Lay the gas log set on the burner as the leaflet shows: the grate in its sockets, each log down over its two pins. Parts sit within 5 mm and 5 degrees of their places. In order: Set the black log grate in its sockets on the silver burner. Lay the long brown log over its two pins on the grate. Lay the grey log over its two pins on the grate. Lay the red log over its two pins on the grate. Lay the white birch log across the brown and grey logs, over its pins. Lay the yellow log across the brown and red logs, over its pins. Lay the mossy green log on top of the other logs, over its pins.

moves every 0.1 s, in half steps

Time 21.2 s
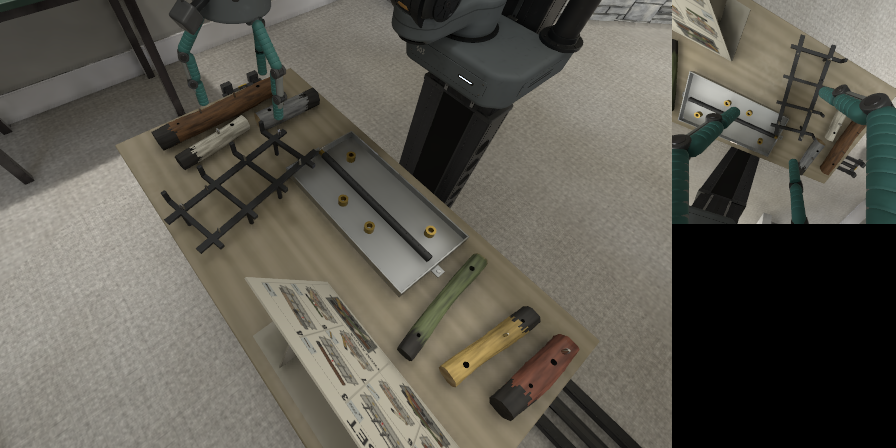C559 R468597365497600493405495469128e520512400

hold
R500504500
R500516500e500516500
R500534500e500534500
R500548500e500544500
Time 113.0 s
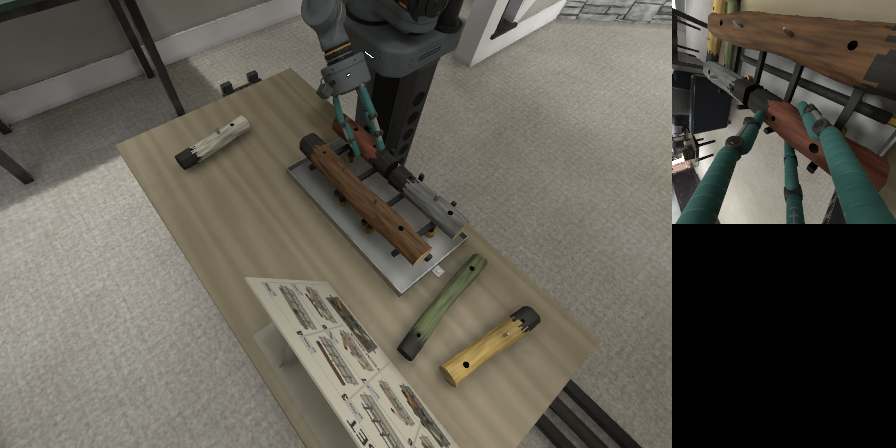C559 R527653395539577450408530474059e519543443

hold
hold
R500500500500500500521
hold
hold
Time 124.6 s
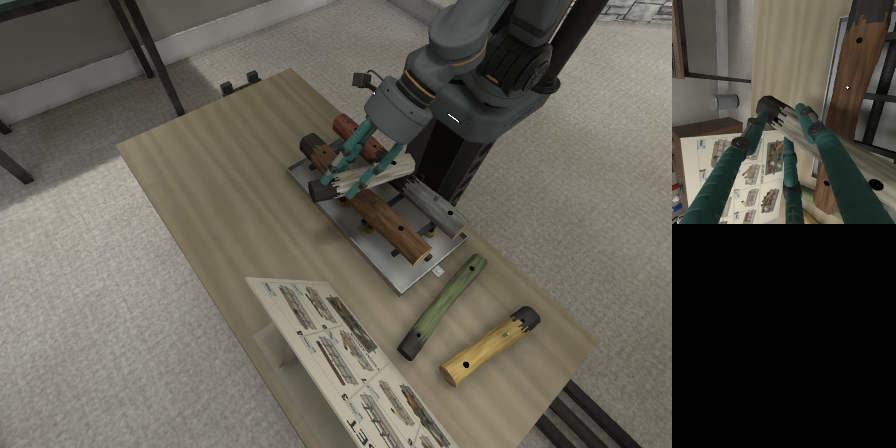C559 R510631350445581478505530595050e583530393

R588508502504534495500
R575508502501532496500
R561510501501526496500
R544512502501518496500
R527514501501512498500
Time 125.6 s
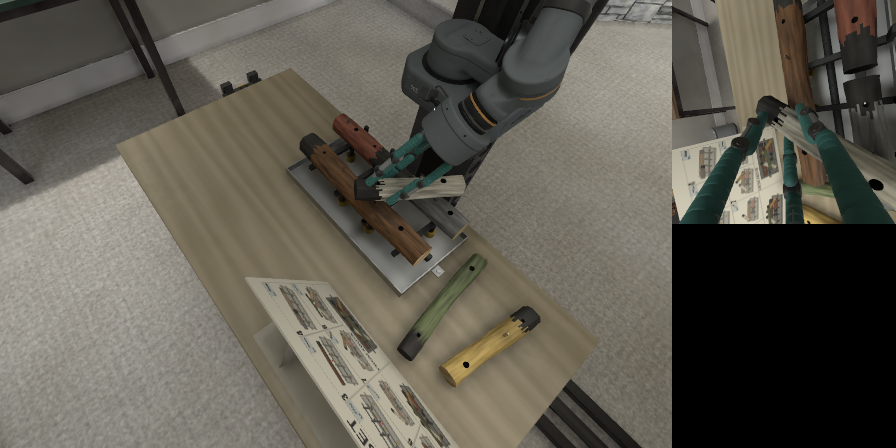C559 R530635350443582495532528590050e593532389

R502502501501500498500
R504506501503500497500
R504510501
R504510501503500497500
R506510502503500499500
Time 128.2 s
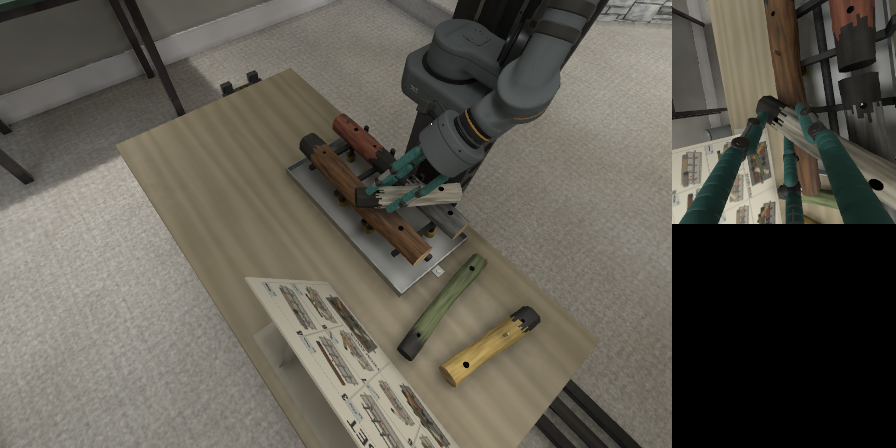C559 R531642350444583497533525591050e591534384

hold
R502500501
hold
hold
hold
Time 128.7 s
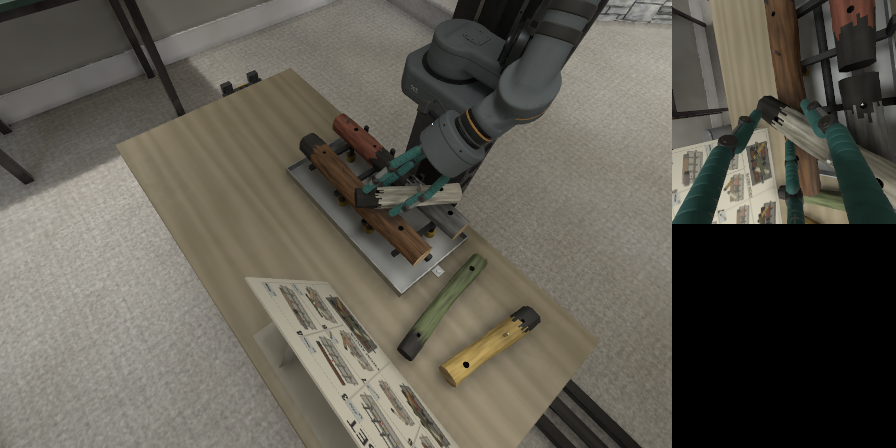C559 R531642350443582497532526591070e591535384

R502498501501500498500
R506490502501500496500
R510478501
R520460498
R530448491500498500500
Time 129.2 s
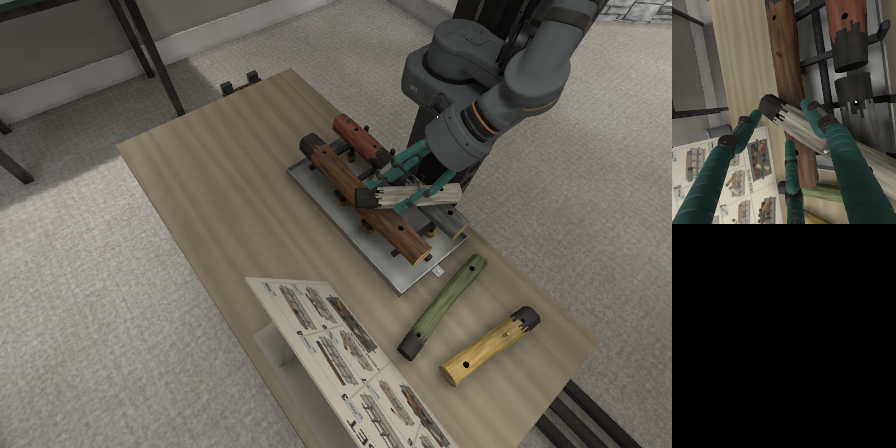C559 R534637350445583497533525591070e593532388

R543452472499492502500
R556466453499490502500
R565486438499488502500
R572502431499484502500
R574518430499484502500
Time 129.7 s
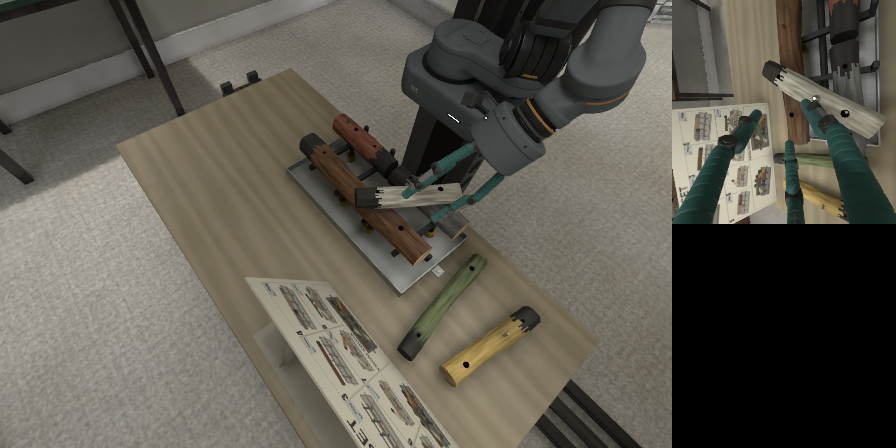C559 R549630337444583491523526594070e601532389

R576526431499484502500
R575530428497484501500
R574530430497484501500
R576530431497482501500e529522453
R576528431496482501500
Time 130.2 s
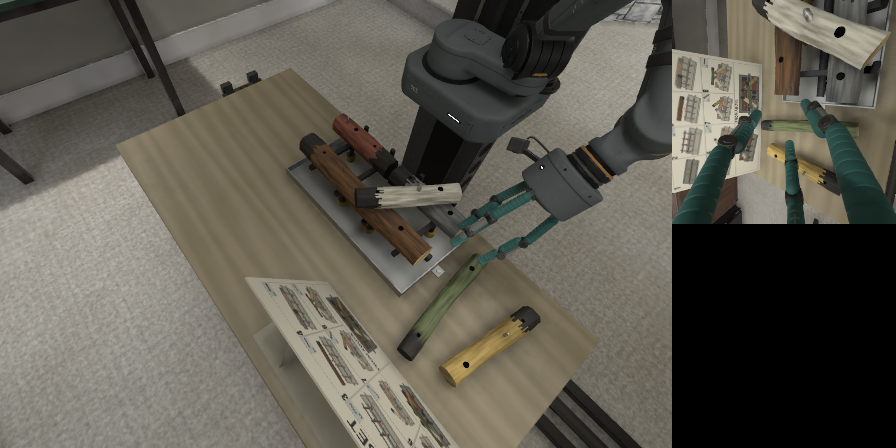C559 R570638318444581483509527596070e609538375

R574530430496484501500
R574530430496484501500
R574532430498484499500
R571534433498484499500
R562536441496484499500
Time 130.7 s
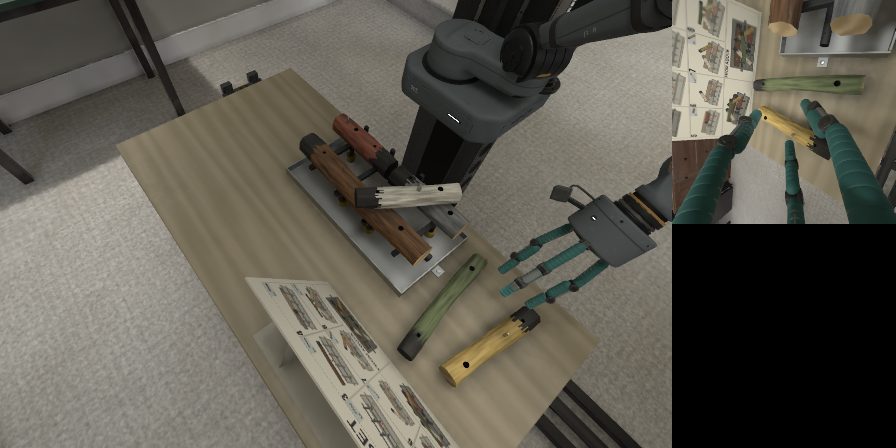C559 R590646300446580474495528596070e619548362

R553536450496486499500
R536530463
R520522477498494499500
R508510490
hold
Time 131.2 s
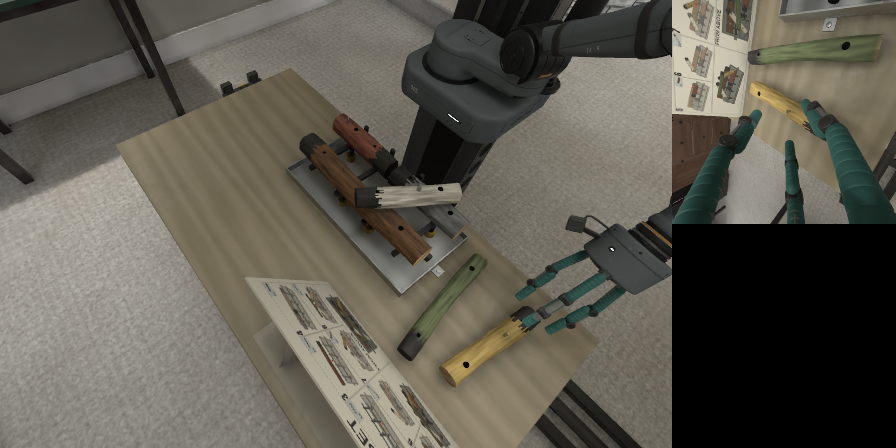C559 R599653291448580469488529595070e624555357

hold
hold
hold
hold
R488506492
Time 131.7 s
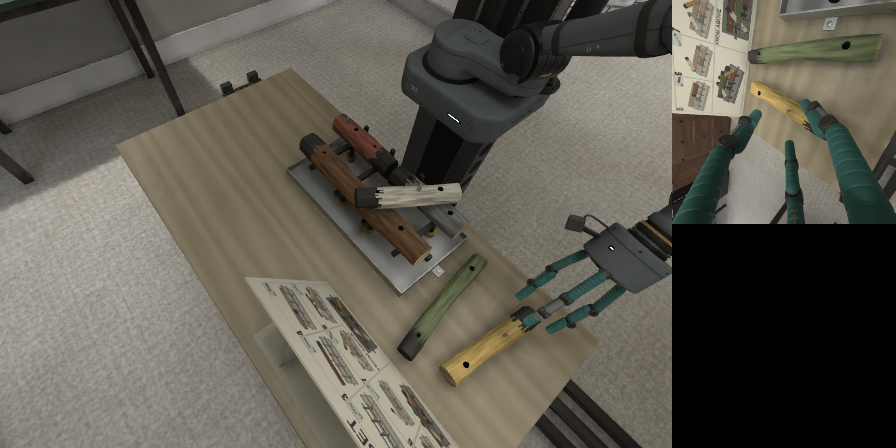C559 R599653291449580468488530595070e624555357

R474514483
R453522471
R439528462499502502500
R429536455
R427540452498500499500
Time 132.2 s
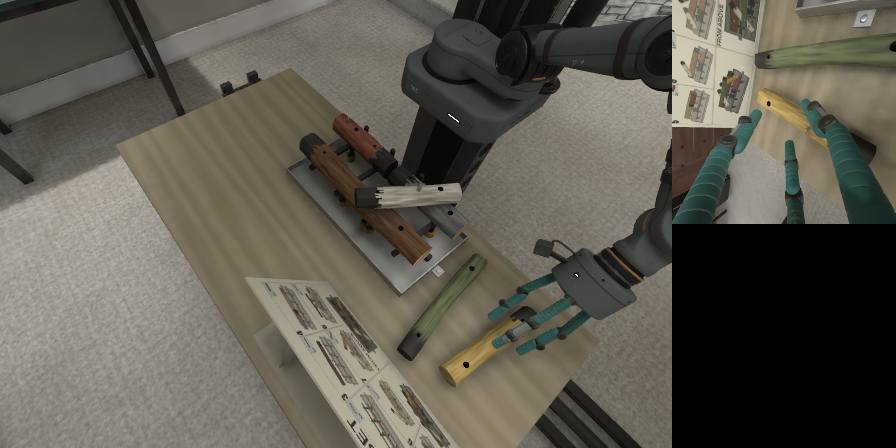C559 R584661282447579469489530595070e616561348

R439550462
R458556475
R478548484
R489536490
R495518496
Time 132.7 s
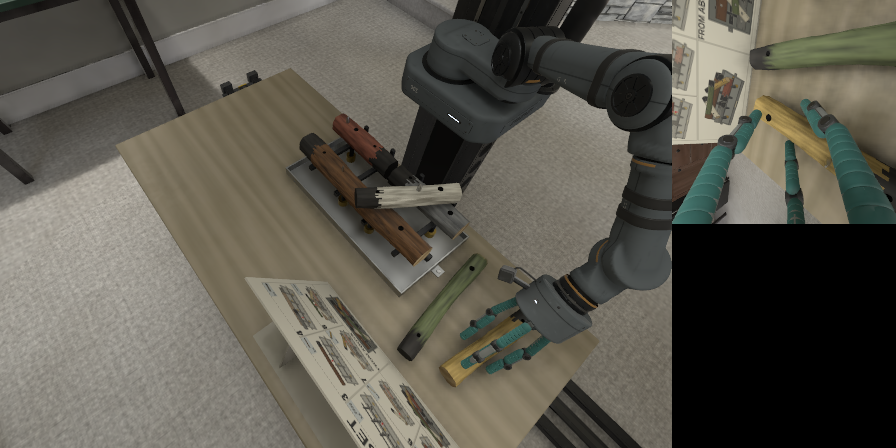C559 R576672276448579468488530595070e610571340

hold
R500500500
R500500500500500500460
R500500500500500500460
R500500500500500500460
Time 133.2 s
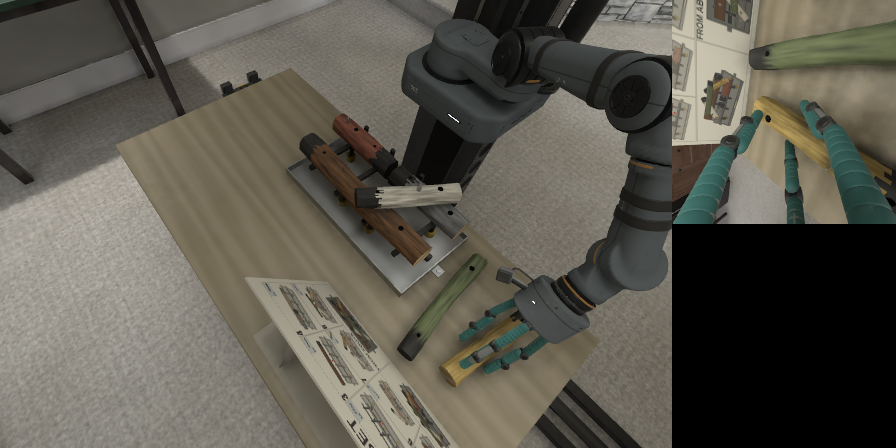C559 R575673276448579468488531595063e609571340

R500500500500500500460
R500500500500500500460
R500500500500500500460
R499500502500500500490
R499500502500500500490
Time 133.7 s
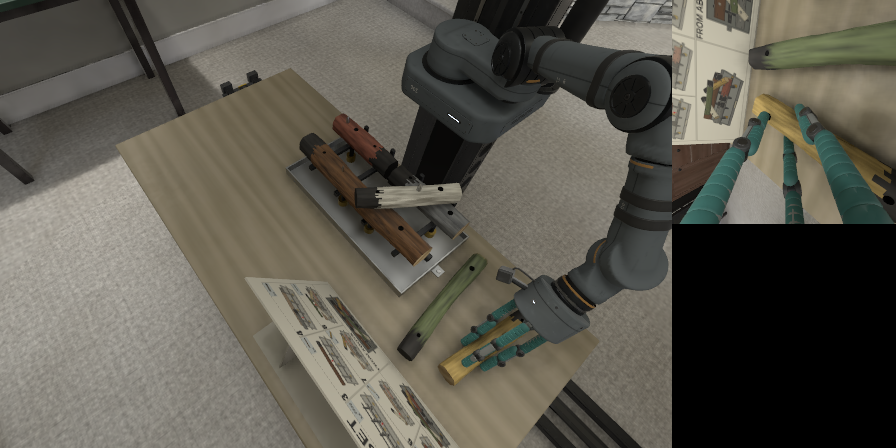C559 R575673276448579468488531595047e609571340

R500498500499500502490
R500490500
R501476498e503488509
R500460500e501476517
R502446501
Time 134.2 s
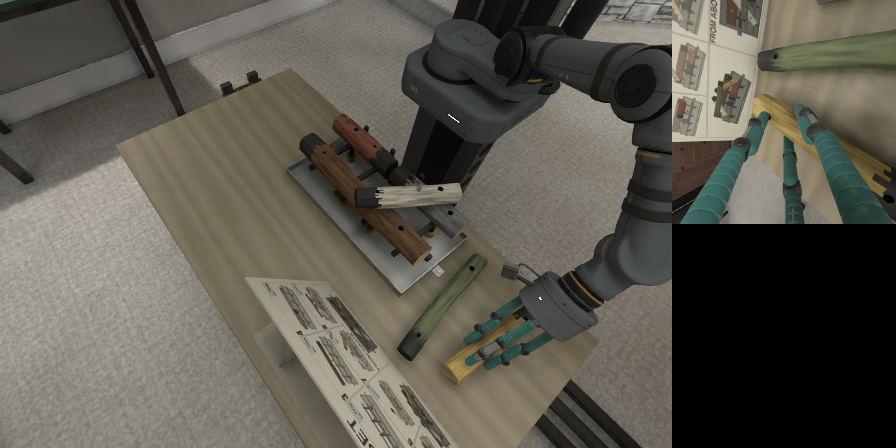C559 R575667276447578468488531594047e610569342

R500440500
R500444500
R500456500
R500470500
R500484500
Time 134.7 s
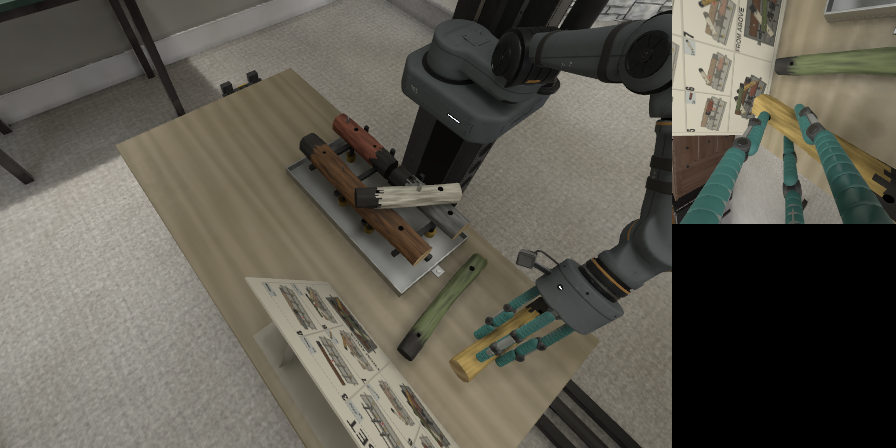C559 R575655276447579468488531594047e609561346

hold
hold
R496492511501506498500
R490482524501512498500
R478474541501520498500
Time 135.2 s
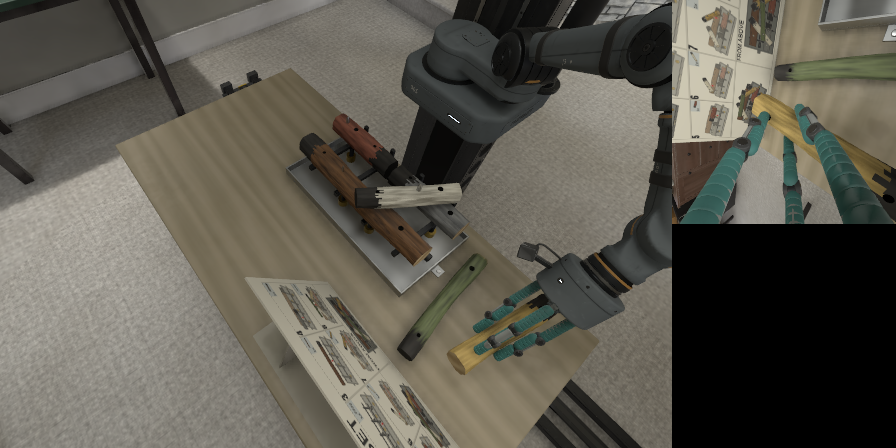C559 R574654279446579470492531595047e609559347

R470470557501528498500
R464468570500534500500
R461466578502538501500
R460466581502538501500
R460466581501540498500
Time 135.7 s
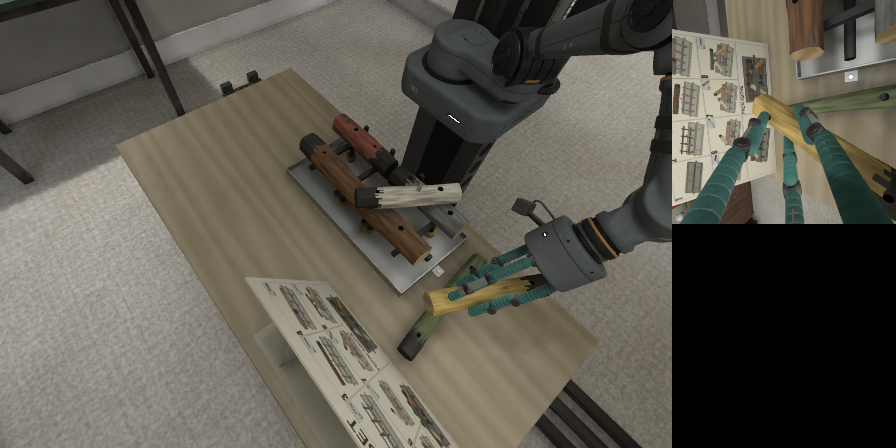C559 R564644299440579489524531592047e606551353

R460466581501540498500
R458464581502540501500e483480524
R458464581502540501500
R462466582500540500500
R461466580500540500500
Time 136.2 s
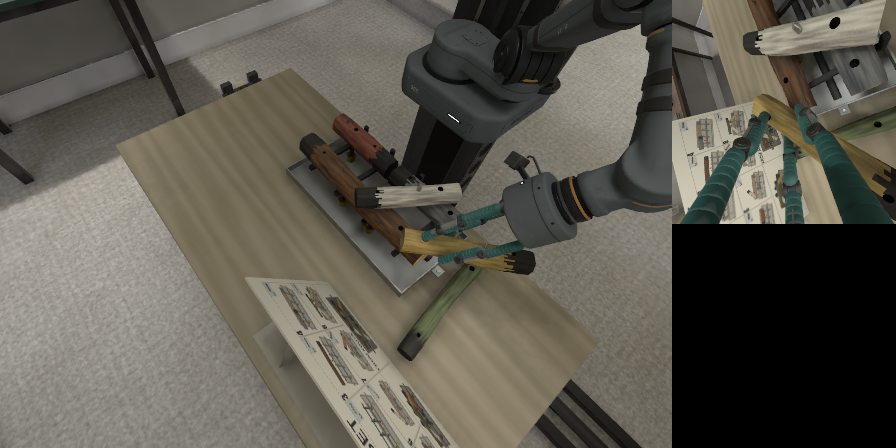C559 R553635321440579511556531577047e600545361

R460464581502540501500
R461466580503540499500
R461468580501540498500
R461472580500540500500
R462478580500540500500
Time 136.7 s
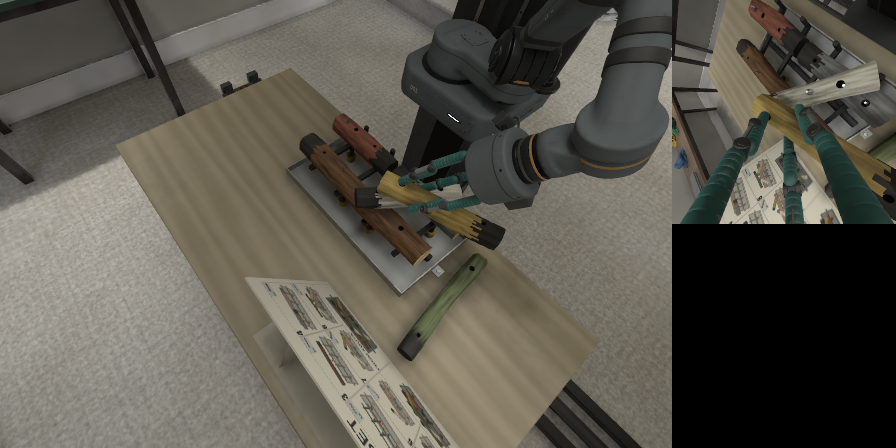C559 R542627343449580532580530552047e592539368

R462480580500538500500
R461482578500538500500
R461488578502540501500
R463494578502540501500e468498514
R463500578500538500500
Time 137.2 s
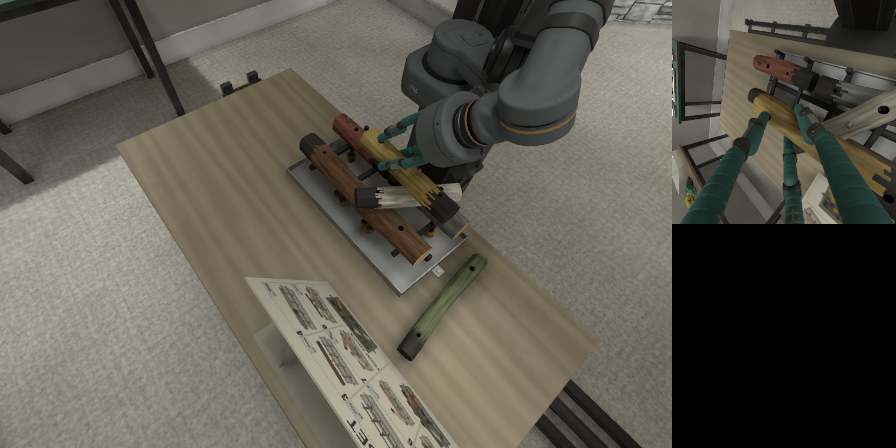C559 R532625364464580549593530519047e582536373

R465502579500538500500
R463506578500538500500
R464508576500538500500
R464508576498538499500
R464508576498538499500
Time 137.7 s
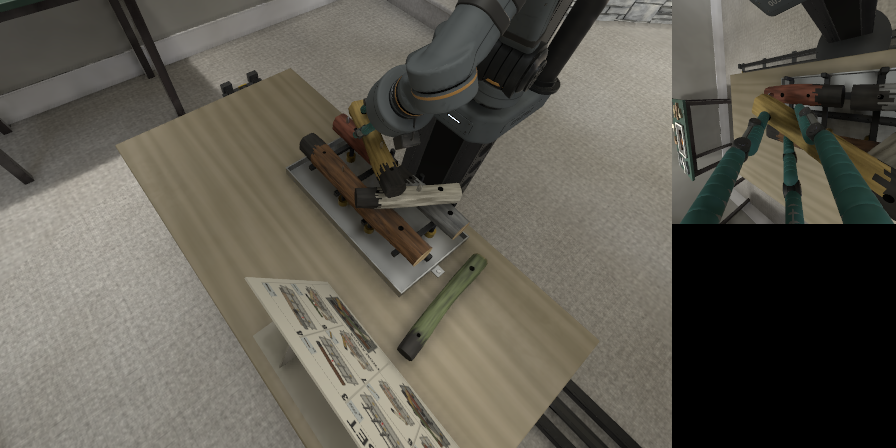C559 R522627386484580558594530485047e570536377

R464508576500538500500
R464510576500538500500
R468518569500534500500
R471526560499528502500
R480528542499520502500
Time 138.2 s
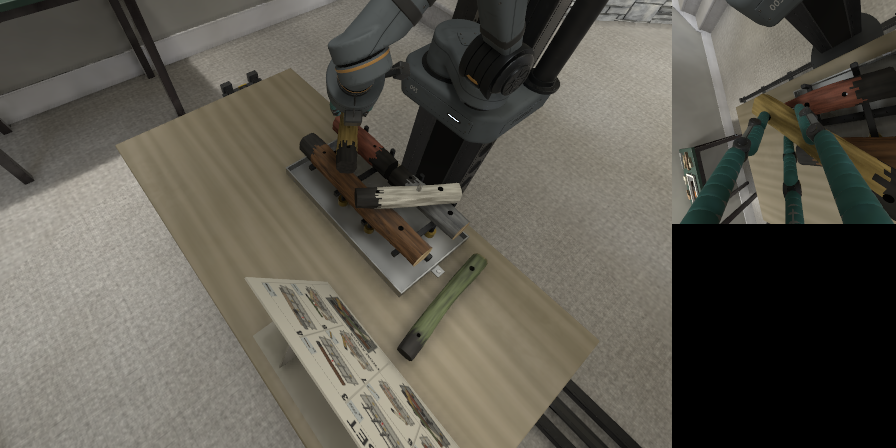C559 R513632404503580560585530456047e554537381

R490524524498512499500
R497514509
R499504502499500502500
R501498498499500502500
hold
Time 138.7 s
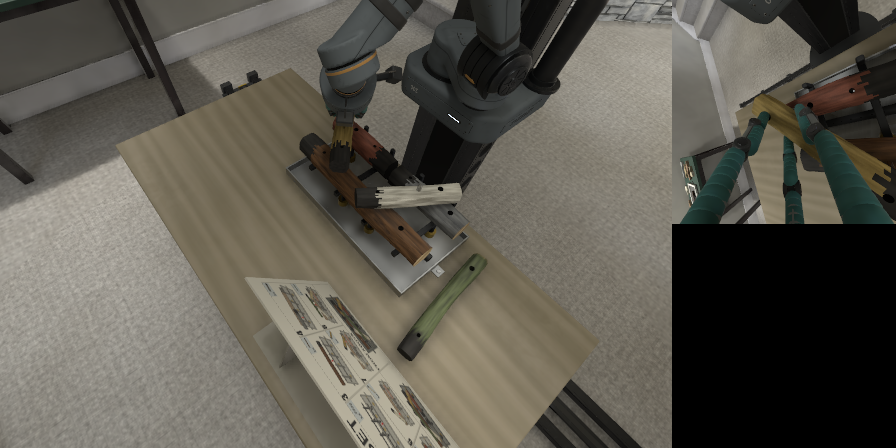C559 R513635406505580560583530453047e550539382

hold
hold
R501502496497500501500
R504504493
R505506491
R505506491
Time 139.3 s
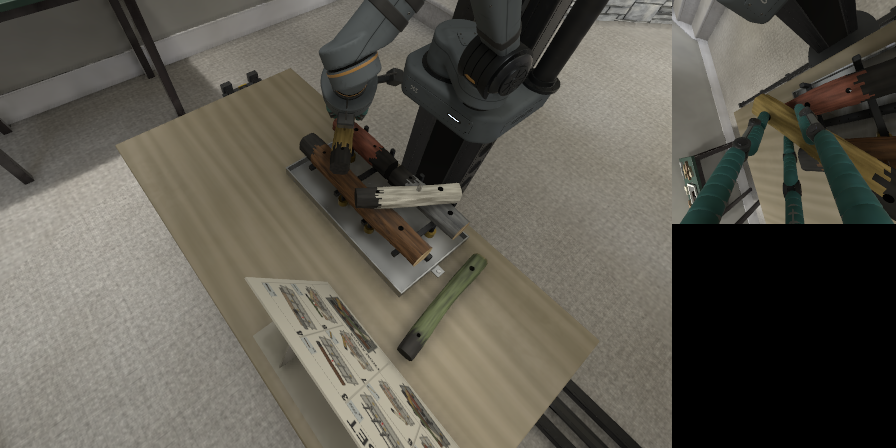C559 R513636405505580560583530453047e550539381

R505506491
R504506493497500501500
R504508495
R503510499
R500510500
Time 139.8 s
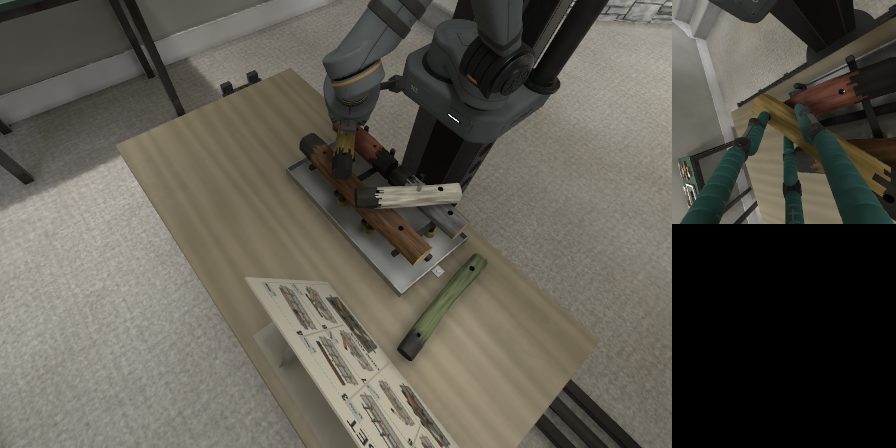C559 R514638404504581559583530453047e550540380

R500510500
R500510500e501510498
R500510500
R501508498
R501510498
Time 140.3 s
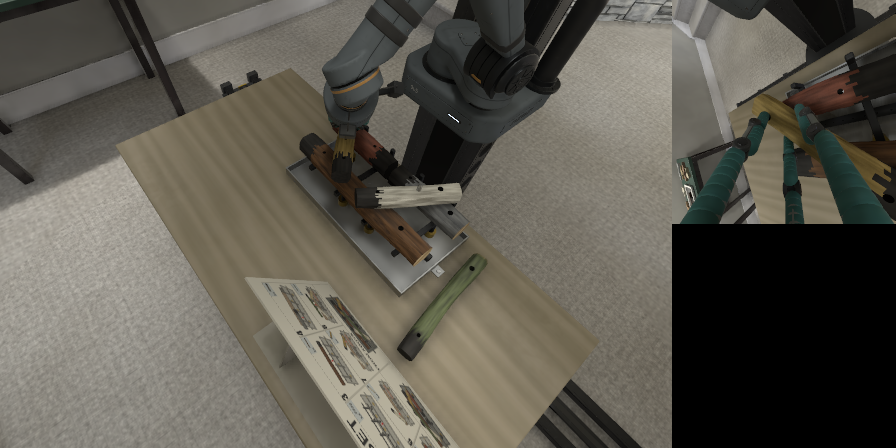C559 R514641404504581559583530452047e549542380

R500510500
hold
R500502500
hold
hold
R500498500
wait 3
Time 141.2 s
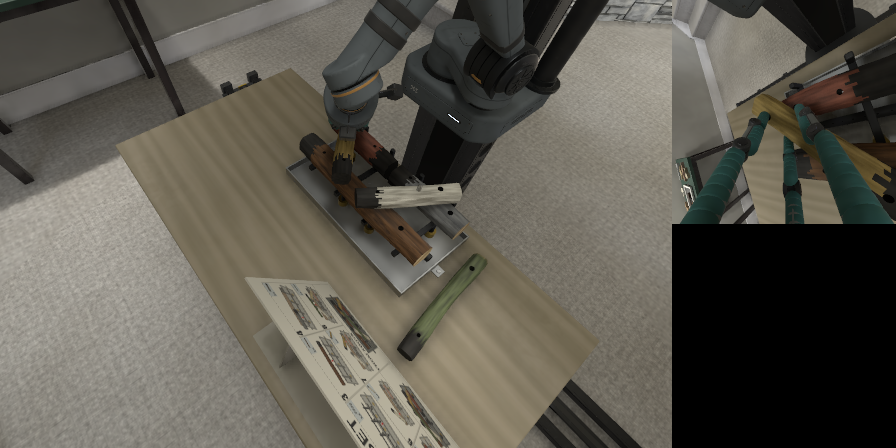C559 R514643404505581559583530452047e549542379

R500500500500500500523
hold
hold
hold
hold
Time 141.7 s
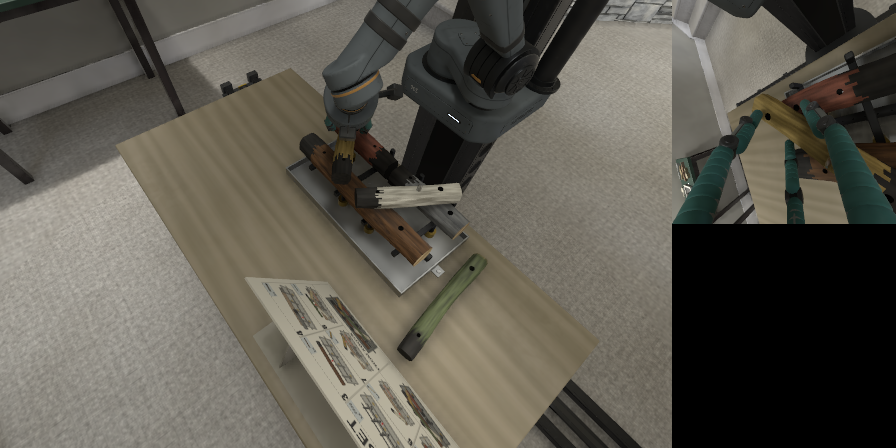C559 R514643404505581559583530453070e549542379

hold
R499496497
R498484493
R501470485500498500500
R504454476
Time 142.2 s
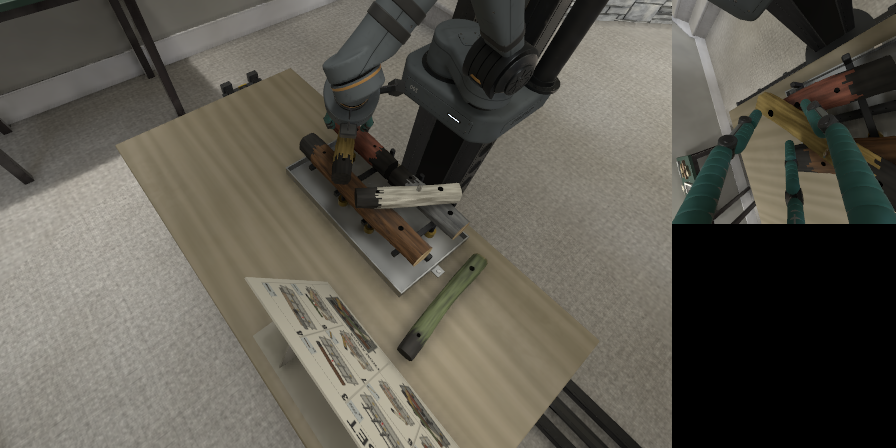C559 R514639402504581559583530453070e550541379

R514444465500494500500
R531448451500488500500
R550460439502480501492
R562478430502472501500
R562492428501466498500
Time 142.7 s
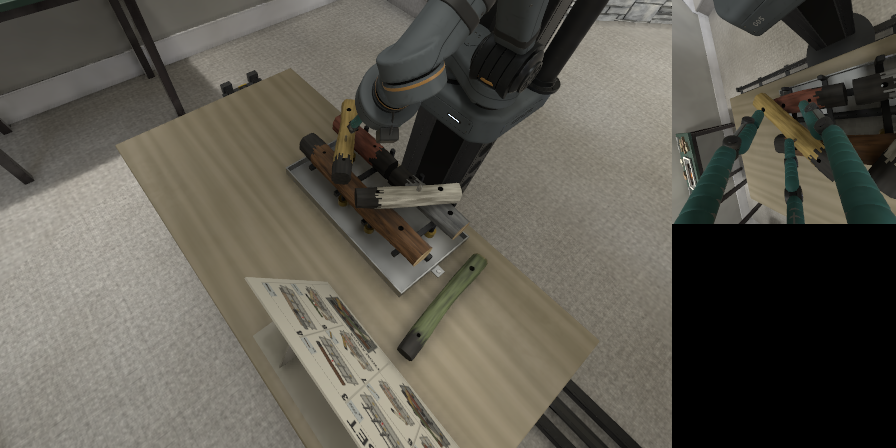C559 R524628388494581559589531466063e565536378

R559500431501464498500
R555502436500462500500
R552504439498462499500
R549504443499462497500
R543504447499462497500
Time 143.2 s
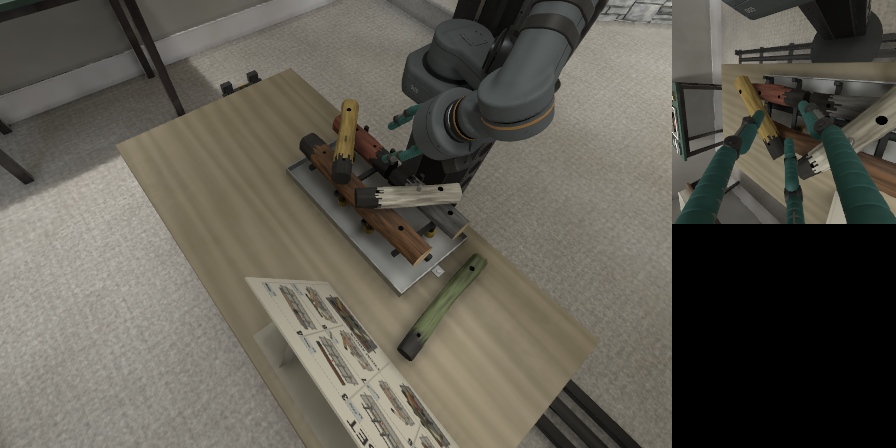C559 R540628369473581553595530503062e580536374

R540504450498462499500
R537502451498462499500
R537502453500462500500
R534504455501460498500e547502505
R534504456499460497500e543502510
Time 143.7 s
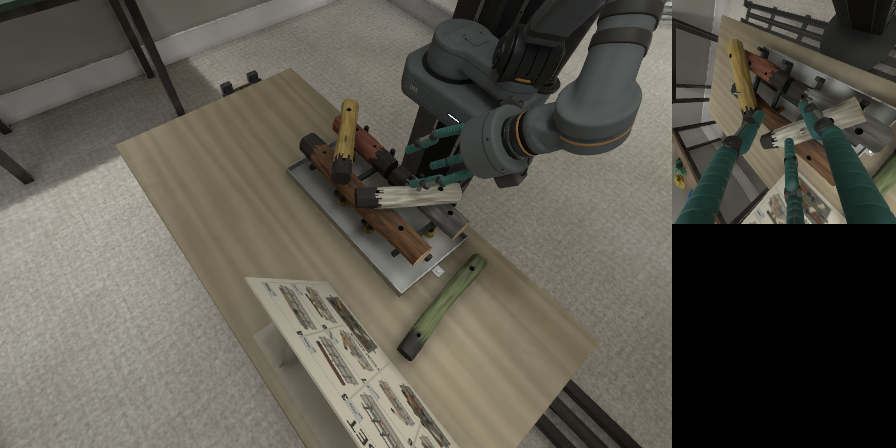C559 R549629358457581541589530534062e593536374

R535504459498462499500
R532506460500462500500
R530508460500462500500
R530506462498460499500
R531506464499460497500
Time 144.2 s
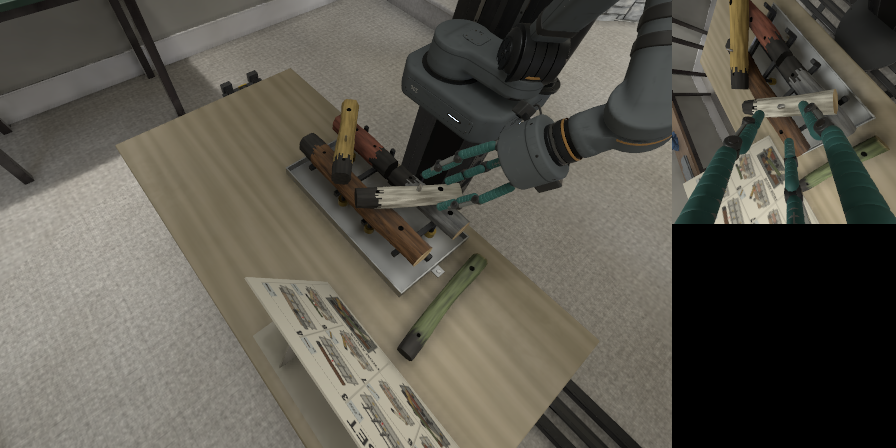C559 R558631346445581520569530566062e602536377

R530506466501462498500
R527506463500462500500
R527506463498462499500
R529506465499460497500
R528510467501460498500
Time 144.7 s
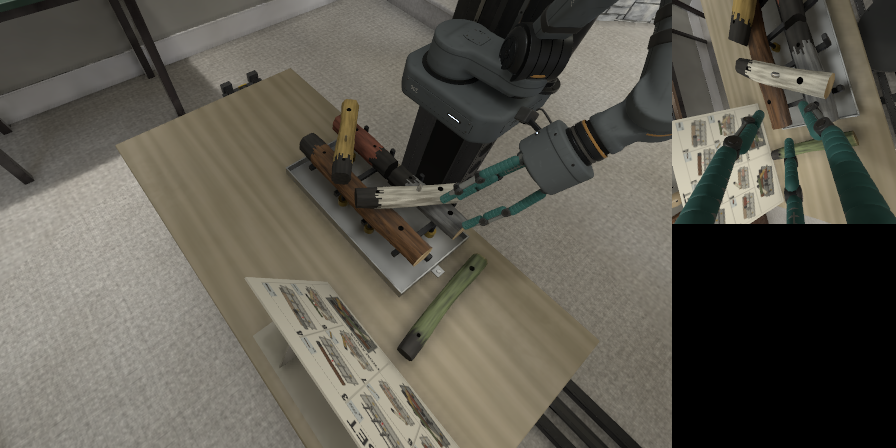C559 R566632336442581499540529587062e607535381

R528516467500462500500
R528522467498462499500
R527526469499462497500
R525528470501462498500
R525528470500460500500
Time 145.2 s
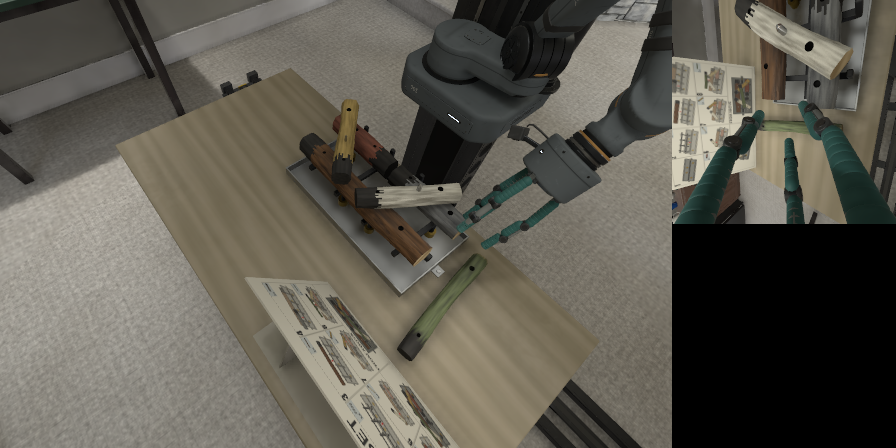C559 R573639327446582479507529595062e609535382

R527528469500460500500
R527530471501462498500
R524536472501462498500
R522544474499464497500
R522546480501470498500
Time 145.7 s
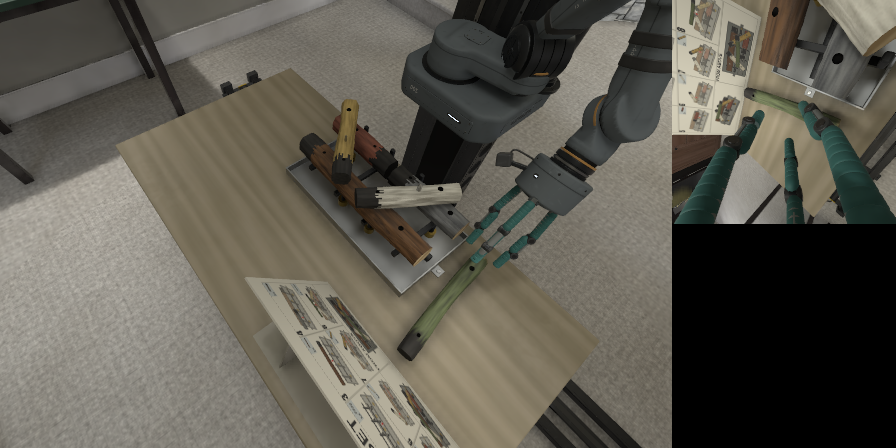C559 R579648320456582463476529593062e610537378

R517536487500478500500
R510522491498486499500
R504510495
hold
hold
hold
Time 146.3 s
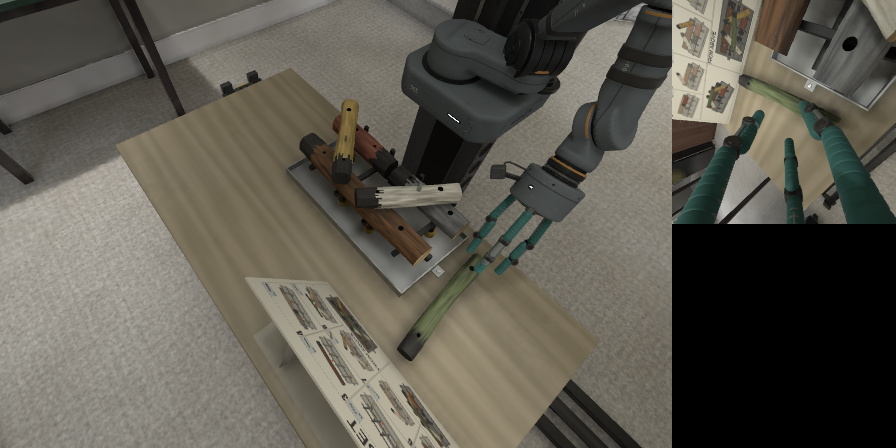C559 R582653318461582458466530589062e610540374

hold
R490506492
R479514482
R464524469
R451530458
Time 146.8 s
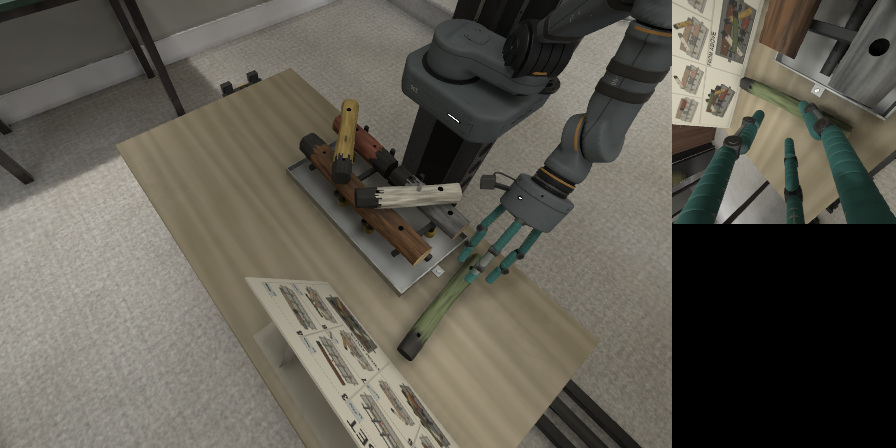C559 R576657313461582458466529589062e607542370

R441538450
R436544445500498500500
R446550452
R463552466499500502500
R480544478
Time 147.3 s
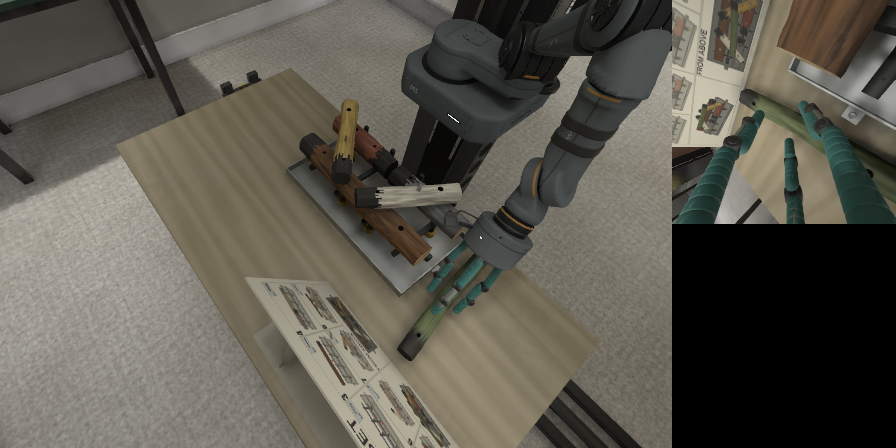C559 R562670302460582459466528590062e596554355

R492530487
R496516494
hold
hold
R502498501500500500460
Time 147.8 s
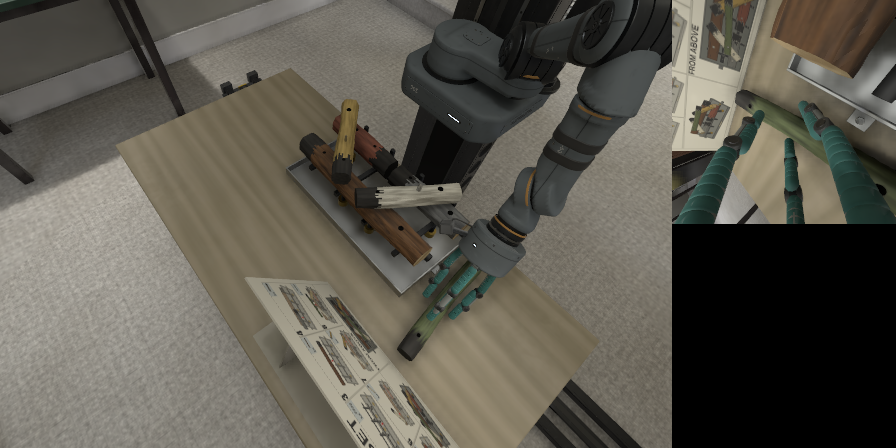C559 R561673300460581458466529589062e595558351

R502500501500500500460
R500500500500500500460
R500500500500500500460
R500500500500500500460
R500500500500500500490
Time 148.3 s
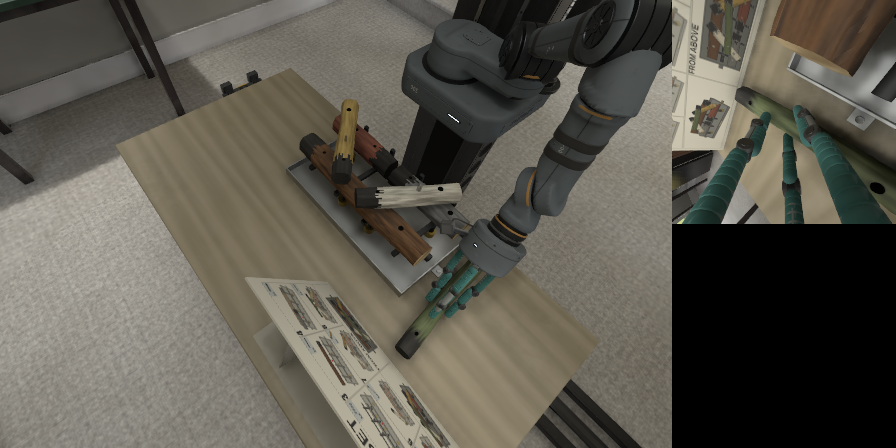C559 R561673300460581458466529589041e595558351

R500500500500500500490
R498500499500500500490
R498498499
R498490499
R500478500
